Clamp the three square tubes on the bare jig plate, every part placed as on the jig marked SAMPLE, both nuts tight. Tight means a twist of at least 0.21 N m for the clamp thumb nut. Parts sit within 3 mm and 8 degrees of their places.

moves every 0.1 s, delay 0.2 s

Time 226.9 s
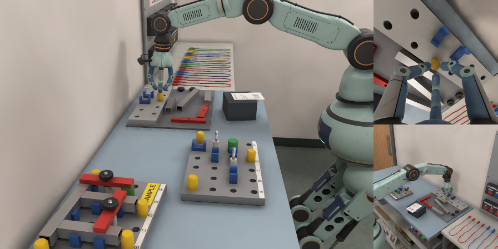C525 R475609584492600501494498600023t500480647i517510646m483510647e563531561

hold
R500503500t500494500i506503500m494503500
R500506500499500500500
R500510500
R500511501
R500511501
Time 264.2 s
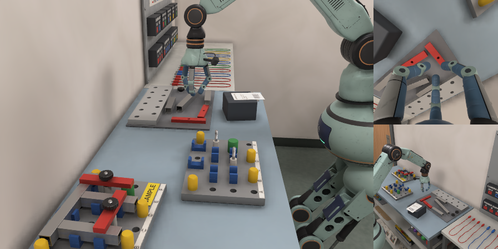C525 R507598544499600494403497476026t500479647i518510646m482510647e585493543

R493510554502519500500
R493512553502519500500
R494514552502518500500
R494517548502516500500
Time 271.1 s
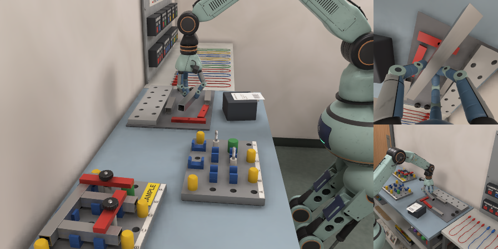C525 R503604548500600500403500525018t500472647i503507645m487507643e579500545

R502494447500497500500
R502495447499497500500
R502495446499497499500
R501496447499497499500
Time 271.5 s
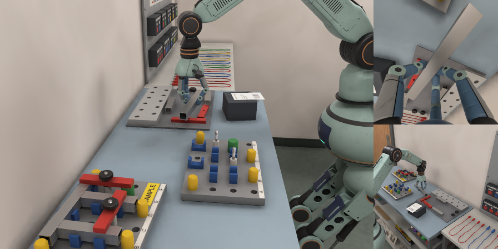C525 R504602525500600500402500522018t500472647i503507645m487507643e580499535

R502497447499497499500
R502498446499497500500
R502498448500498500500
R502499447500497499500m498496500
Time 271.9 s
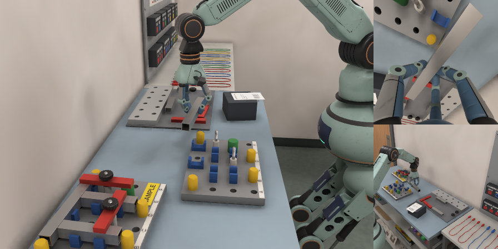C525 R504601501501600500402501517018t500472647i503507645m487507643e579501525

R502500446499497499500
R501501450499498500500
R501502457499498500500
R502503465499498500500
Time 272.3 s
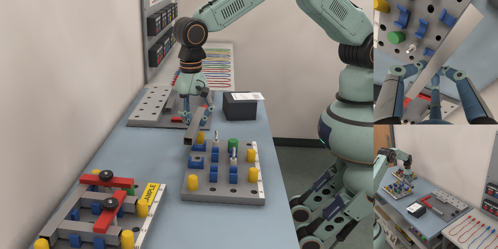C525 R505601478502600500401502514018t500472647i503507645m487507643e577507514

R501503474i499486496
R501503482500499500500
R500504491
R500503496
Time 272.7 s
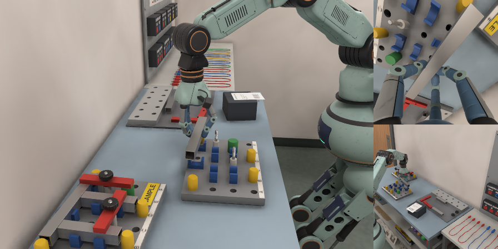C525 R505603464502600500401502511018t500472647i503507645m487507643e576513506

R500501499499500500500
R500500500
hold
hold
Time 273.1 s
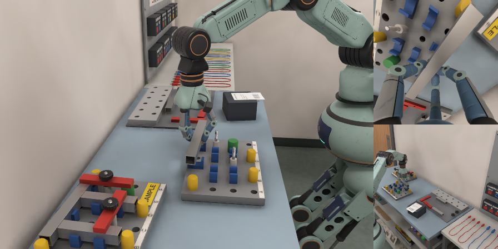C525 R505604462502600499401502511018t500472647i503507646m487507643e576515504

hold
R500502500500496498500
R500505499500493497500
R500506499500495497500
R500504500
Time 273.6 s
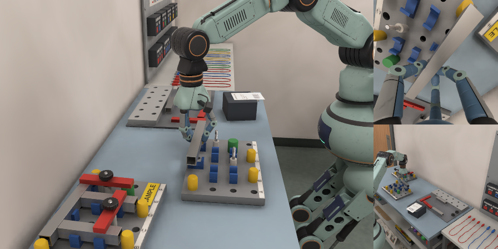C525 R505605462504600499400504507018t500472647i503507646m487507643e575516504

R500505500
R500506500
R500507500
R500507500
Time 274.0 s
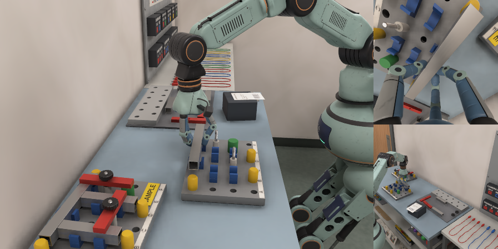C525 R505608462506600499400506504018t500472647i503507646m487507643e574519503

R500507501
R500508501
R500508500
R501508500
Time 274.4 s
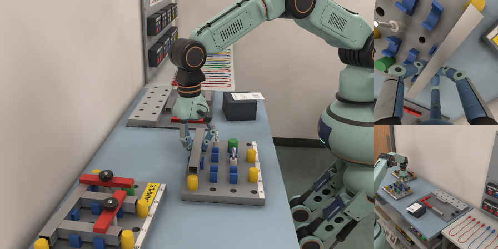C525 R505611462506600499400506504018t500472647i503507646m486507643e573520503

R501506500
R500503500
hold
hold
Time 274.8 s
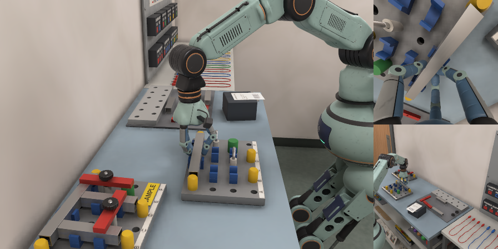C525 R505615462506600500400506504018t500472647i503507646m486507643e572522503

hold
R500500500t500508497i498495498m499498500
Rt500501500i499500500m501500500
Rt500498500i502501500m498501500
Rt500496500i504501500m496502500
Rt500491499i517506500m488506501
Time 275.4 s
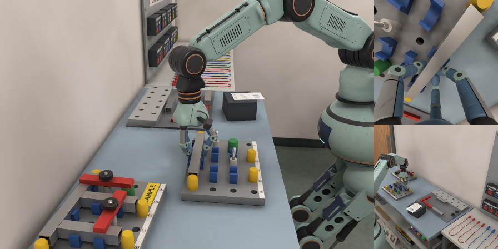C525 R505615462506600499400506504019t500471647i502508646m487507643e572522502

Rt500491499i528511500m488507502
Rt500498499i526510500m491506502
Rt500505500i525509502m495503502
R500498498t500506500i525508503m497502501
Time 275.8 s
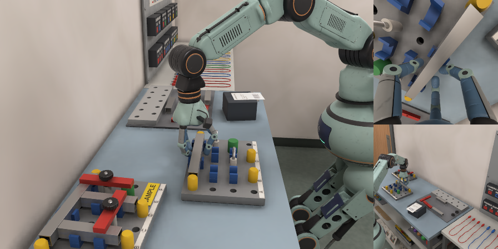C525 R505615462506600499400506504037t500462647i511512644m477512644e572522503

R499494497i527508504
R499488497i528508505
R500483501i517504503
R502479512i494498501
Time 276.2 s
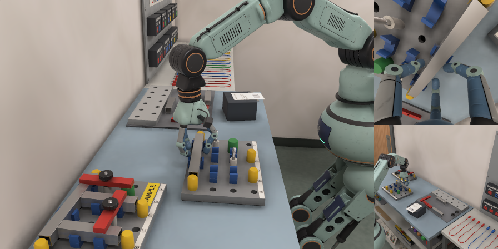C525 R505614463506600499400506505048t500467647i526517644m472516646e573521503

R503479525500500501500i487495500
R504481537i488496500
R505484546
R506488551500501500500i497499500
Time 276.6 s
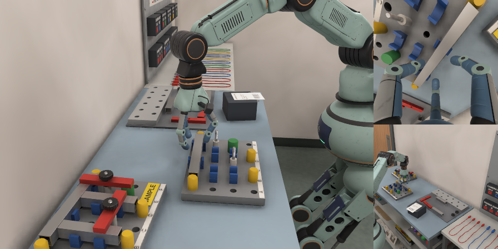C525 R506606468505600499400505504054t500467647i535519647m472516646e575514507

R506492552
R506493553i499500500
R506495552501500501500
R507496553
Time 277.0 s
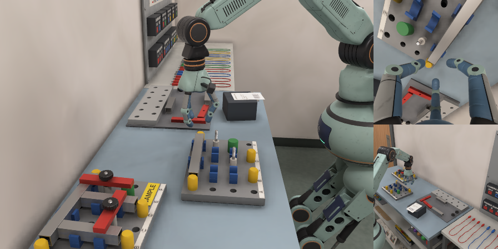C525 R508600489504600499400504505050t500467647i529516647m472516646e580502518

R507497554
R506499553500501500500
R506500553
R506500552501501501500
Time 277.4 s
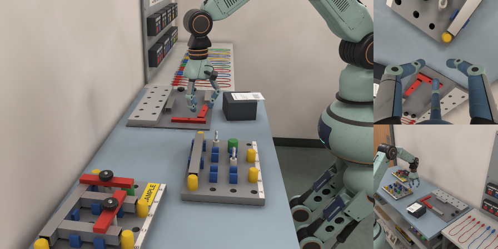C525 R511599512503600499400503505049t500467647i529517647m472516646e584495529

R506501553
R506503553
R506504553501500501500
R506504552
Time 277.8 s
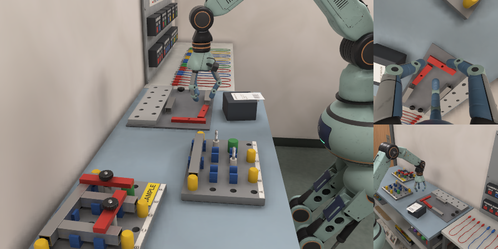C525 R514599535502600499400502506049t500467647i528517647m472516646e587491539

R507505552501501500500
R506507552501501500500
R505508553501501501500
R506510553
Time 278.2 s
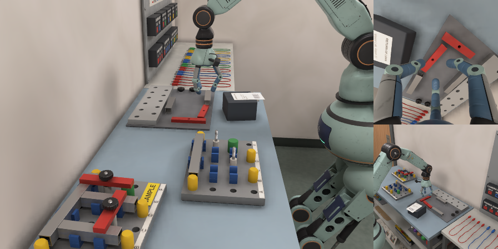C525 R517601558501600499400501507049t500467647i528517647m472516646e588491548

R506513551
R505515546500500501500
R505518540
R504518530
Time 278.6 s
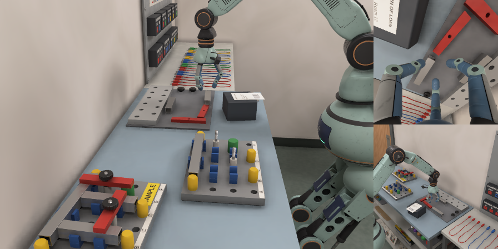C525 R519604579500600500400500508049t500467647i528517647m472516646e587493558

R503518520501501500500
R501514511
R500510504
R500506501
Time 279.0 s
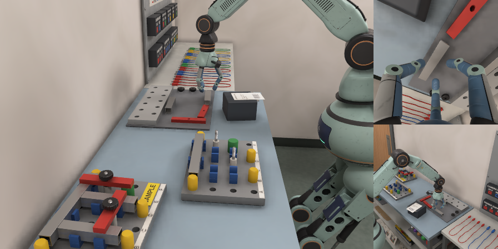C525 R521613595500600499400500508049t500467647i528517647m472516646e585498565

hold
hold
R500500500
hold
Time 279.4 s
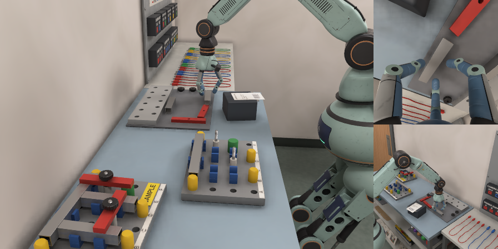C525 R522616596500600500400500508049t500467647i528517647m472516646e583500566

hold
R500503500t500503499i497498499m502499499
R500506500500499501500t500506498i493496498m507496498
R500508500t500502500i498499500m502499500
R500508500t500498501i502501501m499501501
R500507500t500497501
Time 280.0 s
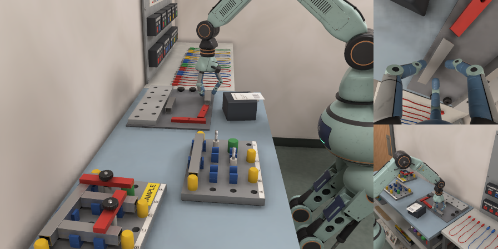C525 R521618596499600500400499507041t500471645i524514645m475514645e583500566

R500506500
R500505500
R500503500
hold
